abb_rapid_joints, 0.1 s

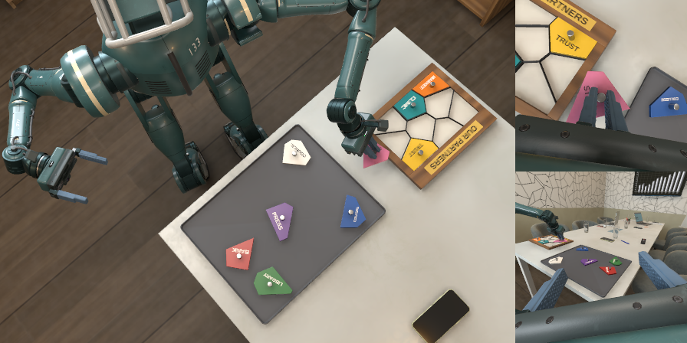R joints -52 30 69 137 -40 62 -78, 263 -321 1025, 68 73 -7, 71 -64 28, 110. L joints 84 69 -98 112 -131 74 86, 498 387 839, 45 31 -84, 56 -83 0, 13. Torso joints 318. Base. Camera 829 -30 2271, -29 7 -95, 46 88 -8
T_ROB_R: MoveAbsJ [-52.4,30.4,68.8,137.3,-40.5,62.4,-77.9], vmax, fine, tool0;
T_ROB_R: g_MoveTo 110.0;
T_ROB_L: MoveAbsJ [84.0,69.0,-98.2,112.0,-131.3,73.6,86.4], vmax, fine, tool0;
T_ROB_L: g_MoveTo 12.7;
Set_torso [318.4];
Set_base [0.0,0.0,0.0];

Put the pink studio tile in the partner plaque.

T_ROB_L: MoveAbsJ [83.4,67.3,-96.6,106.9,-130.1,80.6,96.1], vmax, fine, tool0;
T_ROB_L: g_MoveTo 6.8;
Set_base [0.0,0.1,0.0];
